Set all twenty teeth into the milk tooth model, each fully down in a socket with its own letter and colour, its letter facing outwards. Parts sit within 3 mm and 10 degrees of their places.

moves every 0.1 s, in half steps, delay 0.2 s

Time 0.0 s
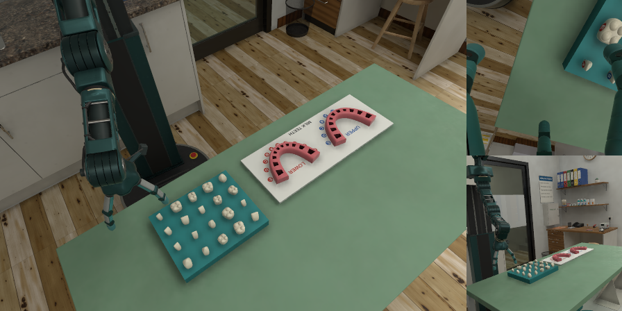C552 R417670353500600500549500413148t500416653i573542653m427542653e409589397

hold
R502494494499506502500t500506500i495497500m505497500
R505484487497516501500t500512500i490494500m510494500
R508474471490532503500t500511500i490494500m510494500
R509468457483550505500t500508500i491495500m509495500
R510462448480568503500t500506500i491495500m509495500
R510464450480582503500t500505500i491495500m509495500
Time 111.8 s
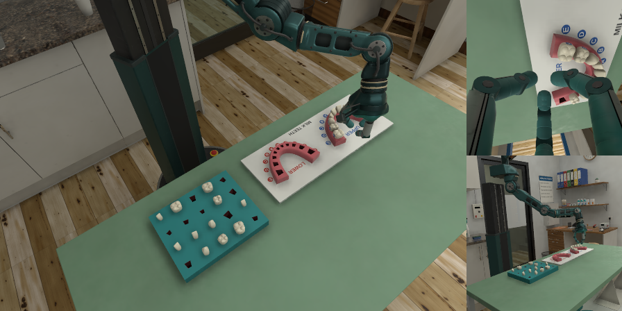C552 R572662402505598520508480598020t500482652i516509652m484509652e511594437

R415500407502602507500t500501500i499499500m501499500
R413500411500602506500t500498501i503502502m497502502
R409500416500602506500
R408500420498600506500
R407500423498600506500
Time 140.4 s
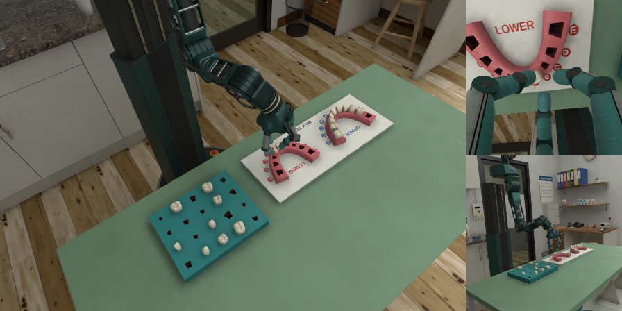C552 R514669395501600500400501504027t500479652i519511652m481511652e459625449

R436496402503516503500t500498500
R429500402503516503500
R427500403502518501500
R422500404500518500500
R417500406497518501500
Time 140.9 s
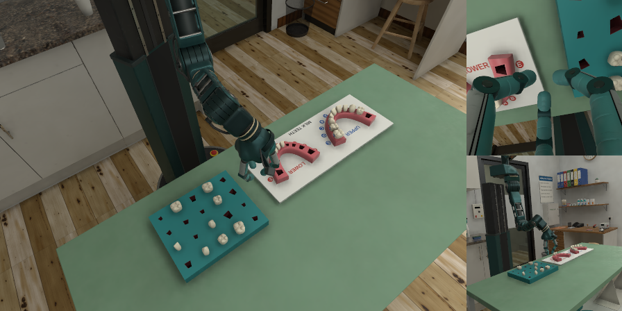C552 R497666369501600502402500519025t500479652i518510652m482510652e460621434

R412498408497518501500
R418502421497516501500
R429506438497514501500
R447510457497510501500
R465512472497508501500
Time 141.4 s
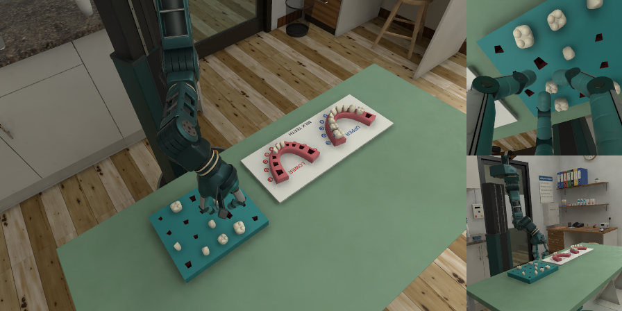C552 R477666347501600502406500533025t500479652i518510652m482510652e454613417

R482512485
hold
R500502500497500501500
hold
hold
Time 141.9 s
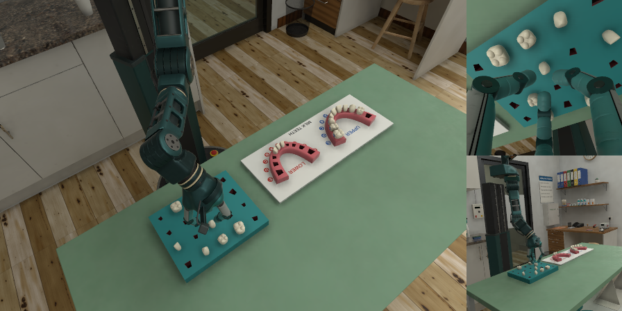C552 R469669340500600500408500539025t500479652i518510652m482510652e451610412

R500514500500502500500
R500528500
R499536502500502500500
R500538500
R499538502
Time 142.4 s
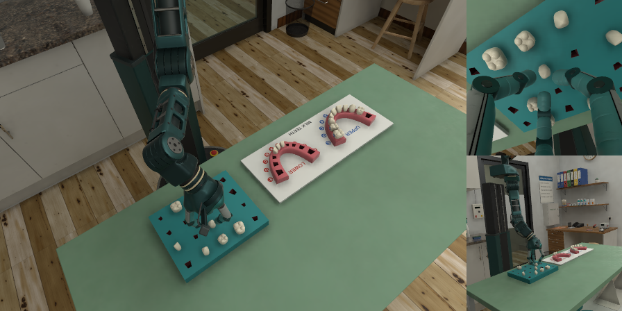C552 R469673340500600500408500540025t500479652i518510652m482510652e451610413

R500530500500500500500
R500520500
R500510500t500502500i498499500m502499500
R500504500t500504500i496498500m504498500
Rt500504500
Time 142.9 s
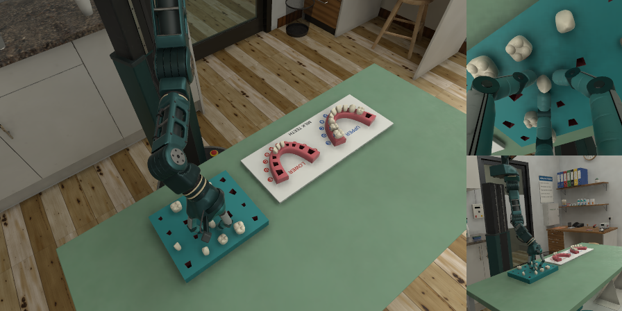C552 R469680340500600500408500540025t500479652i518510652m482510652e451609412

Rt500504500i496498500m504498500
Rt500504500i496498500m504498500
Rt500499500i496498500m501499500
Rt500502499i497498499m503498499
Rt500506497i494496496m507496496
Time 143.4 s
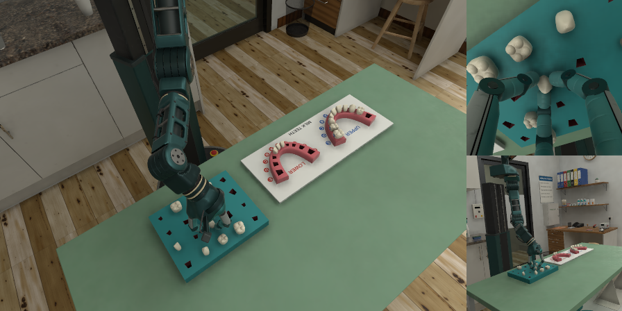C552 R469680340500600500408500540015t500484653i514508653m486508653e451609412

Rt500507497i493496496m508495496
R502496501m508495496
R502486501
R500472500
R501464503
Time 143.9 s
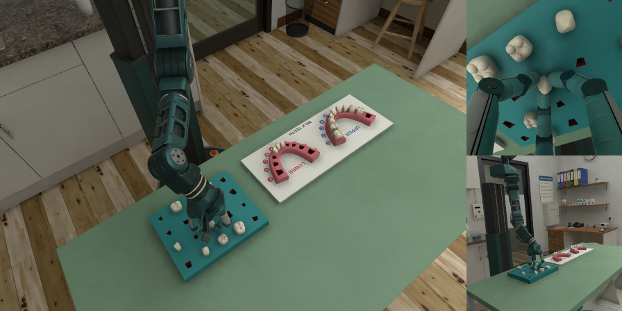C552 R469680340500600500408500540014t500485652i513507652m487508652e451609412

R509458505503496499500
R521456512503490497500
R542456524503482497500
R561460543503474497500
R577466562503470497500
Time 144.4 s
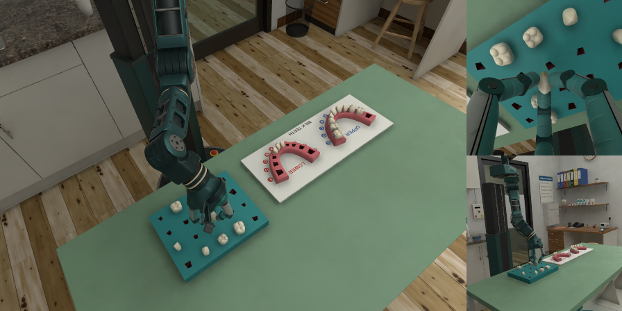C552 R471671341501600501407501537014t500485652i513507652m487508652e451610413

R583474577503466499500
R581486587504464501500
R577494592504464501500
R572500594502466501500
R570500596500466500500
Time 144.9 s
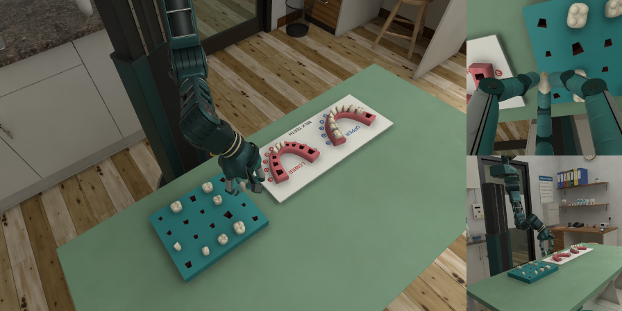C552 R492663361501600504400501507014t500485652i513507652m487508652e458615422

R565502596498466499500
R558502593496468499500
R547506581496472499500
R537510567498478499500
R524516545500486500500
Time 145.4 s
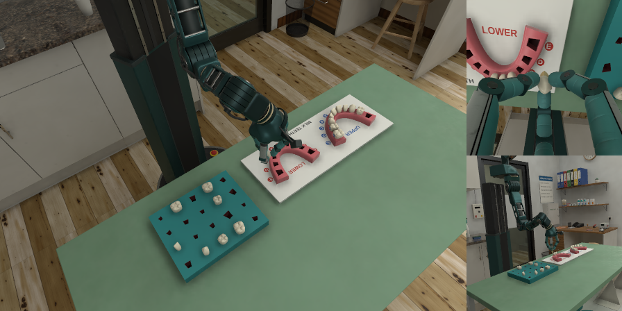C552 R508663383500600502402500479014t500485652i513507652m487508652e463621436

R513516528500492500500
R507510511
Rm507495496
R500500500501500498500
Rm507495496
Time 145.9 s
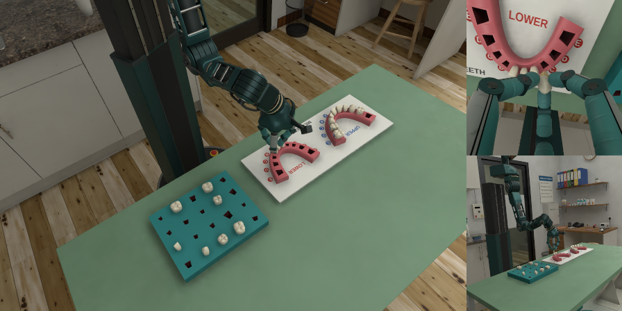C552 R514666394499600500406500467014t500485652i513507652m487508652e463623443

Rm507495496
R500502500m507495496
R500514500500496500500m507495496
R500524500500492500500m506495496
R500530500m506494496
R500530500m506494496
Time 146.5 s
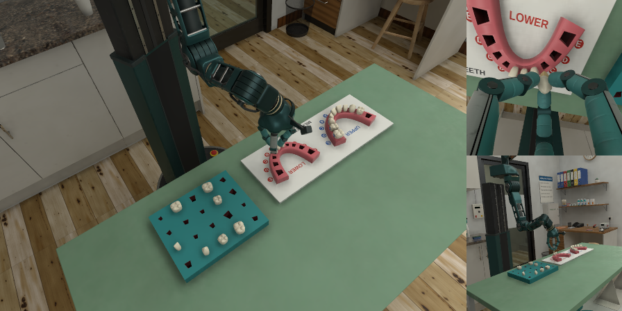C552 R514667394500600500406500467014t500485652i513507652m487508652e463623443

R500530500m506494496
R500528500m506494496
R500524500i494496496m506494496
R500520500i494496497m506494497
R500514500i494496497m506494497
